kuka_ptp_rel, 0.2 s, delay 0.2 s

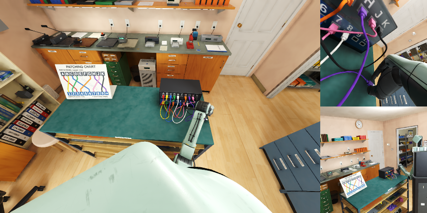R joints -33 18 103 -17 -85 -1, 605 274 888, 11 -24 -96, 91 42 0, 11, tips 19 35 149, 21 77 150, 8 52 89, -13 49 79. Torso joints 633. Base. Head 59 52. Camera 69 64 1606, 32 53 -79, 86 -51 0

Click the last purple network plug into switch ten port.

PTP_REL {A1 -0.01, A2 0.03, A3 -0.06, A4 -0.01, A5 0.02, A6 0.01}
GRIP(10.8)
